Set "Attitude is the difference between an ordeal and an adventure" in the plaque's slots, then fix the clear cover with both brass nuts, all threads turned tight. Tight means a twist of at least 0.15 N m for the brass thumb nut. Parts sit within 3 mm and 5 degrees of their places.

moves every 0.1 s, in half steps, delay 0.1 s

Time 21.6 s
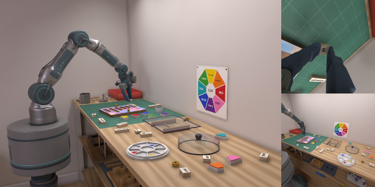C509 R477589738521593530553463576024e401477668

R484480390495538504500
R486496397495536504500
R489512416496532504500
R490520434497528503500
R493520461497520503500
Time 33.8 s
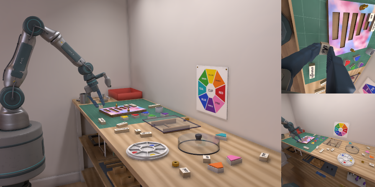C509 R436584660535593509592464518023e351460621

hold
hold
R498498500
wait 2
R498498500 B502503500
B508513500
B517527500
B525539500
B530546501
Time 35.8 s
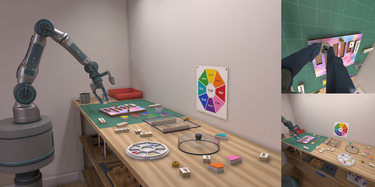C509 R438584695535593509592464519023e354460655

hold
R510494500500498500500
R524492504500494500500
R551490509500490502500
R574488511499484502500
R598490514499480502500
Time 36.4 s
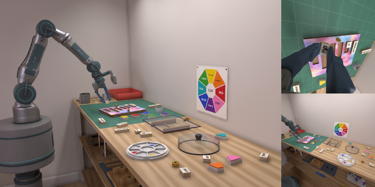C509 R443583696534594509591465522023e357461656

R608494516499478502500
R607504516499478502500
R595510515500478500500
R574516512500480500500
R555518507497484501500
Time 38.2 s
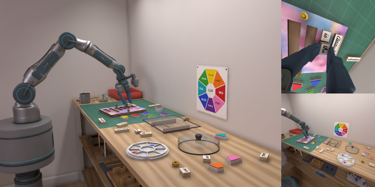C509 R478591701525596515582470549023e385479662

R498510503
R500504504
R501502503501500498500
R500502500
R498502499503500495500
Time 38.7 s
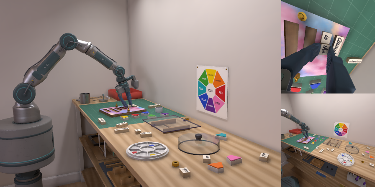C509 R478593702526595516582470549023e387480663

R498502499503500495500
hold
hold
R498498499
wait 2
R497498501500500500510
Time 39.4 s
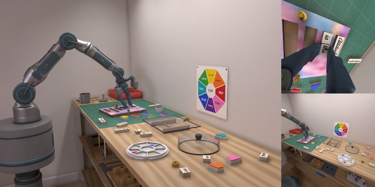C509 R478594702528594517581467549023e386480662

R497498501500500500504
hold
R498496499
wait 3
R497486501
R498474499499498497500
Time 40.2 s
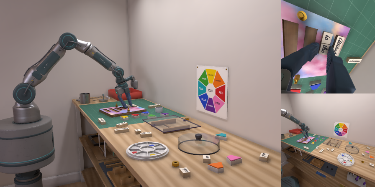C509 R478594702528594517581467549028e386480662

R494464494493480496500
R491464485486460493505
R481468464479440492500
R473472445475428492500
R465478426473422495500
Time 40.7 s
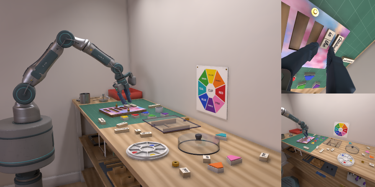C509 R477588700528595516569468565029e382476660

R461482420472422498500
R457488414471422501500
R456490412472422503500
R453492407473422507500
R453494404474422511500
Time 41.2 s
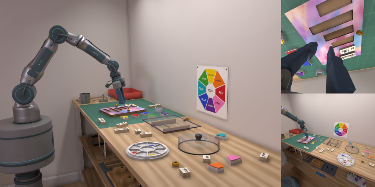C509 R467583678521597510502489599033e375469651

R450496402478420514500
R451498401480420515500
R450500401482420518500
R448502404484420523500
R449504404487418526500
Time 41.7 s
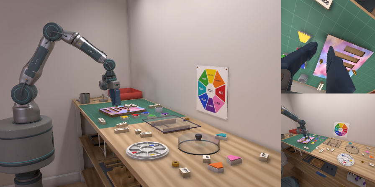C509 R456583656508600503443502582033e372466643

R452506406492418529500
R454508410495418532500
R456510417498418534500
R461512430502424535500
R466514444504432534500
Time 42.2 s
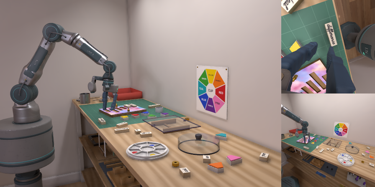C509 R444585632485599494404487523033e375468637

R477516462508444528500
R483514475507456521500
R491508487506470516500
R495506496503482509500
hold
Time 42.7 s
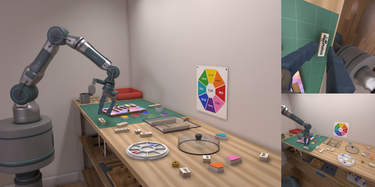C509 R438589621466593487412464470033e383473634

R497498501499498502500
hold
R497498501500500500500
hold
hold
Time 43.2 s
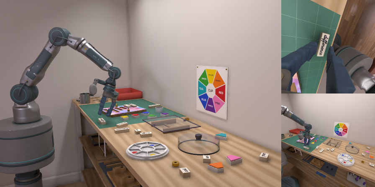C509 R438589620464592487414462467033e384474634

hold
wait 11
R493504501
R487514499
R488526497
R493534497
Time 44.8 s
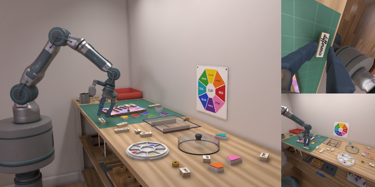C509 R437591620464592487414462467033e384474634

R496530500
R499520502
hold
hold
hold
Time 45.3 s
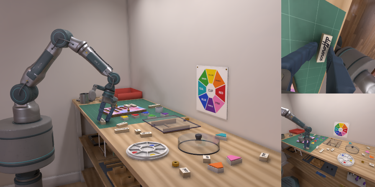C509 R436597620464592487414462467033e387477634

R497498501501500498483
hold
hold
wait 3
R497484501
R497472501498504499500
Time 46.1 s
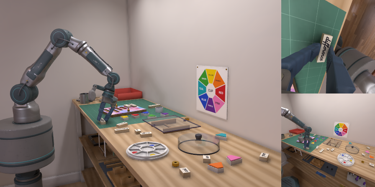C509 R436597620465593487414462467024e386476634

R501460507495518491500
R505456515491536481500
R514456533490556471500
R521462552489572466500
R528470567491580464500
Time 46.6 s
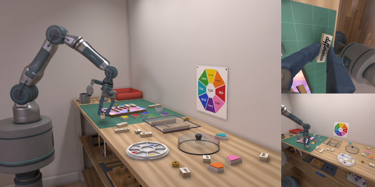C509 R438589623473596489405472490024e379471635

R532476578496582466500
R535480584501582467500
R535484590505582471500
R535486592511582472500
R536490592514582475500
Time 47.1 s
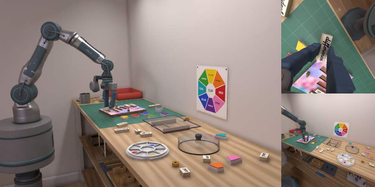C509 R447583643496600496419499558024e370466641

R537492593516580479500
R537494594518580483500
R537496594519578486500
R536498591522578487500
R533500588523578489500
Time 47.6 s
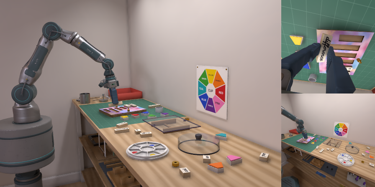C509 R456582667514599505477498597024e369466648

R532502587525578492500
R531506582526576497500
R528510578526576499500
R525510565525574500500
R520514555524568503500
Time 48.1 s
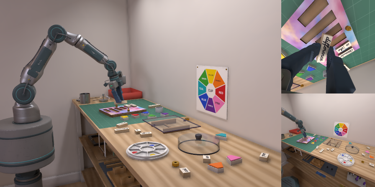C509 R465583688524596511544479587024e374469655

R513514540521558505500
R507514523515546505500
R503508511510532504500
R499506504506520502500
hold
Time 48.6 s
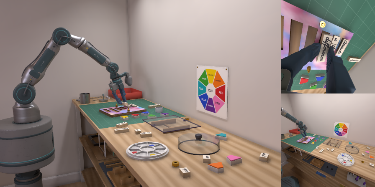C509 R469587697527595514579470553024e377472660

hold
R498498499500500500500
R498498499
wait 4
R497506498
R497514498501500498500
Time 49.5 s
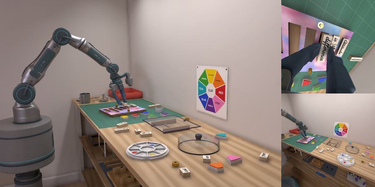C509 R469588698527595514581470550024e378473660

R497520498
R498516499
R499510502
R500506504
R500502504
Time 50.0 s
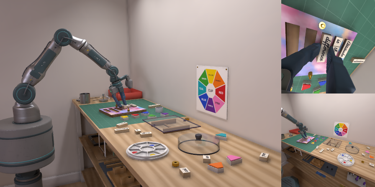C509 R468592697528595514581469550024e379474660

R499502502503500499500
R498502499507500497500
R497504498
R497502498504500498500
R498498499501500498500
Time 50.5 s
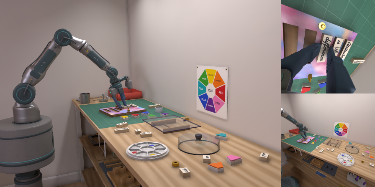C509 R468594698529594517581467549024e380474660

hold
hold
hold
R498498499500500500510
R498498499500500500504
hold
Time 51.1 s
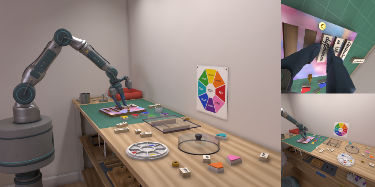C509 R468594697529594517581466549024e380474660

hold
hold
hold
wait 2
R497486501
R497472498500504500500
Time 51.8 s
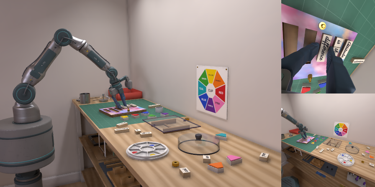C509 R469594697529594517581466549028e380474660

R500460478503520502500
R501456453507536504504
R502464416506548506500
R502474390504552506500
R504482375502550505500
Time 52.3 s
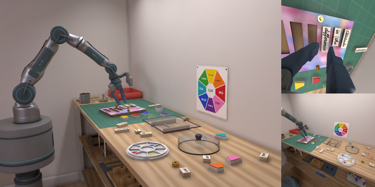C509 R469586689530594514590467529028e375470655

R504486375501546504500
R504490373499544504500
R504492374498542504500
R504492374496542504500
R502494374496540502500
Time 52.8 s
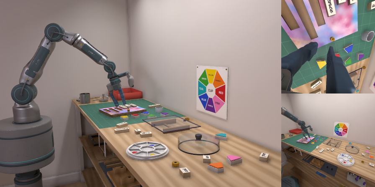C509 R470583657530595503595471489032e373467644

R503496372496540501500
R502498373494540501500
R504500374494542502500
R503500375494542500500
R502502374494542501500
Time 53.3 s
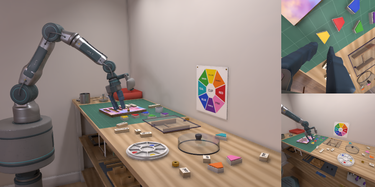C509 R471583624527596491586472457032e375468635

R502504374493542499500
R503504372492544498500
R501506376490546497500
R500510382492546497500
R502514394491546497500
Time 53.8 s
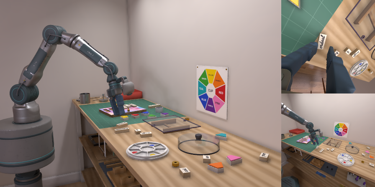C509 R472584592521595477563469429032e380472625

R501516413493542497500
R501516438493538495500
R499512465493528496500
R498508486495518497500
R499504497
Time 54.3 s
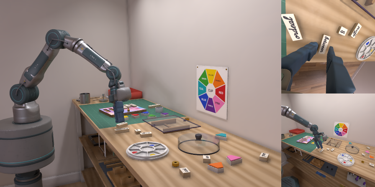C509 R473589572513593467535464413032e386479618

hold
hold
R497496501500500500500
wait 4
R501504496
R503514493
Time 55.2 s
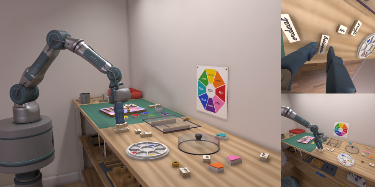C509 R473589572513593465531463413032e387479618

R504528491
R502534494
R498528499
R497518503
R497508503
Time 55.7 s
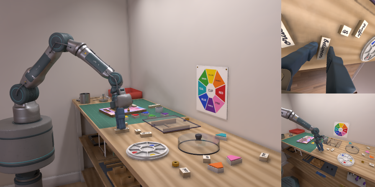C509 R474597570512593465531463413032e390483616

hold
hold
R497496501500500500484
hold
hold
hold
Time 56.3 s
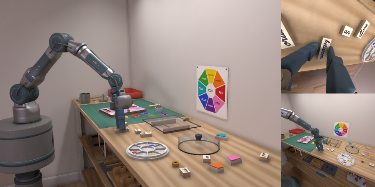C509 R474598571512593465532463413031e391483617

hold
hold
R498486499
R497472503500498500500
R495454517502484501500
R495446539505468504500
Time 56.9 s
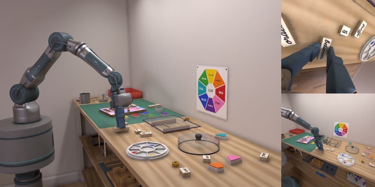C509 R474594571513593465533463413024e390482617

R491450573506454505500
R487462604508448506500
R484472623507448504500
R484478626508452503500
R483484625509456503500
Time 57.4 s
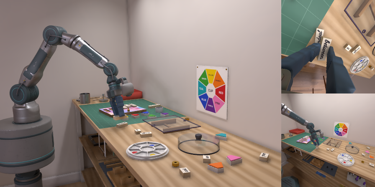C509 R472585590520595476564468430024e380473624

R483488625507456502500
R481490627507458502500
R482490626506458501500
R482492626505458502500
R483496626506458499500
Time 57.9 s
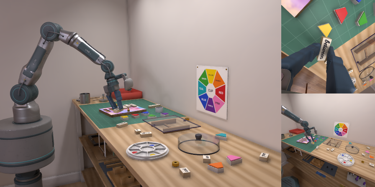C509 R467582625526596490588472461024e373467635

R483498628506460500500
R482498628506460498500
R482500626504458499500
R481502628504456497500
R482504627504456498500
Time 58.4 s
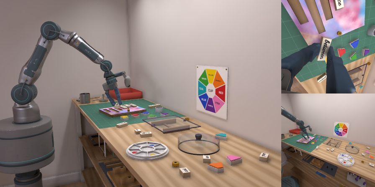C509 R464582654528596501596472490024e369465644

R482506626502456498500
R482510619500454498500
R485512609501454496500
R487516588499456496500
R489516566499462497500
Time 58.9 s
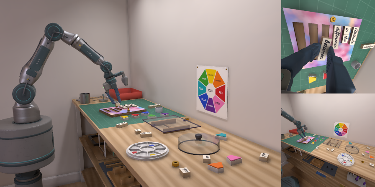C509 R460585687527595513590470532024e369466653

R494516539499472497500
R497512519498482499500
R498504503498490499500
hold
hold
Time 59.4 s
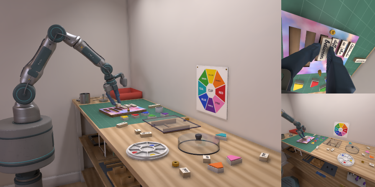C509 R459588694526595516582470549024e371468657

R497498501
hold
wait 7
R498508499501500498500
R499516497
R499520497
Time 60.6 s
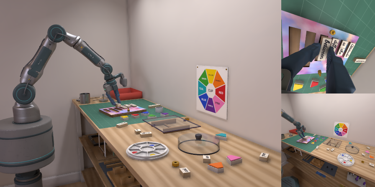C509 R459588694526595516582469549024e372468657

R498518499
R499512502
R501504503
R501500503501500498500
R496502502
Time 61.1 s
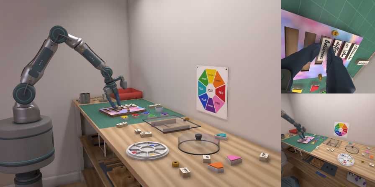C509 R459593694526595517582469549024e374470657

R497502501503500495500
R497502501503500495500
hold
hold
R498498499
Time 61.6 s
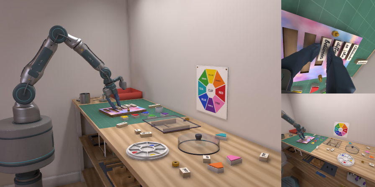C509 R459594694529594518581466548024e374469657

hold
hold
R498498499501500498510
R497496501501500498504
R497496501
hold
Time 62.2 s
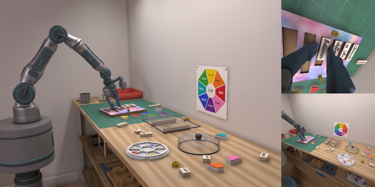C509 R459594694530594519580465548033e373469657

R498500499
hold
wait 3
R497484501
R499470494
R507458471498502499500
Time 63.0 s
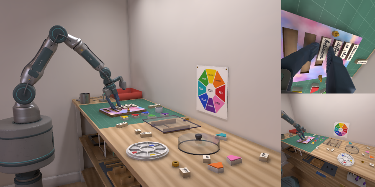C509 R459593694529594519581465548028e373469657

R516458439497506498504
R526464407497508498500
R530476384497508498500
R533484375496508495500
R534488374496508495500
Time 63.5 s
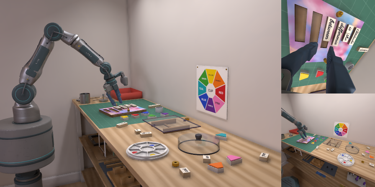C509 R463585680531594516582465545032e370466649

R534490376495506497500
R535492375496506498500
R534494375496506498500
R533496375496506498500
R533496375495506497500
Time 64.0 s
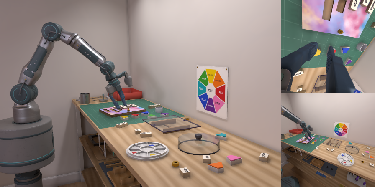C509 R473583645535593512584464541032e373467638

R534496376496506498500
R532498376496506498500
R533500376499506497500
R533502378499506497500
R533502376499506497500
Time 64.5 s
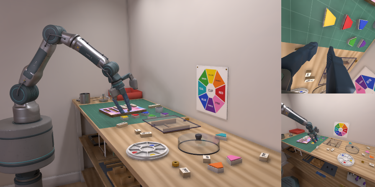C509 R481583616536593509585464538032e380472625

R533504377500506500500
R531506378500506500500
R531510385502506501500
R528512395504506500500
R522514412504506500500
